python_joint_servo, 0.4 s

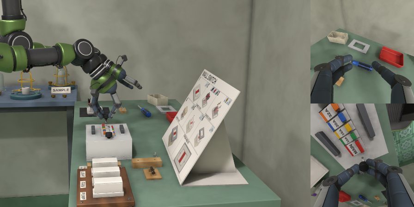R joints -49 11 81 154 58 63, 450 172 111, 1 24 -97, -100 3 0, 14, tips 0 -14 145, 12 17 146, -12 16 146. L joints 56 -5 90 63 -58 35, 450 583 141, 58 58 -57, 71 -71 0, 44, tips 0 31 145, 12 -31 146, -12 -30 146. Torso joints 823. Base. Camera 887 -1170 468, -19 96 -22, 98 20 2
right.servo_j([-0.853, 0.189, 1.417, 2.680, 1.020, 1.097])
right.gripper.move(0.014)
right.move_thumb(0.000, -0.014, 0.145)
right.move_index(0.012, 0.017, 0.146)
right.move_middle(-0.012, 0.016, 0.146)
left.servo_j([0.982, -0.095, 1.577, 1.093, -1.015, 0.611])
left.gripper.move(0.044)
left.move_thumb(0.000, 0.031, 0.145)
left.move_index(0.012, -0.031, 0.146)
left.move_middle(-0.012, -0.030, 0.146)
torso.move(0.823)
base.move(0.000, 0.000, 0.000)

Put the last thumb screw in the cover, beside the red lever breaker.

right.servo_j([-0.841, 0.228, 1.361, 2.720, 1.046, 1.055])
right.gripper.move(0.000)
right.move_thumb(0.000, -0.005, 0.141)
right.move_index(0.012, 0.010, 0.144)
right.move_middle(-0.012, 0.008, 0.143)
left.servo_j([0.982, -0.095, 1.576, 1.093, -1.015, 0.611])
left.move_index(0.012, -0.032, 0.146)
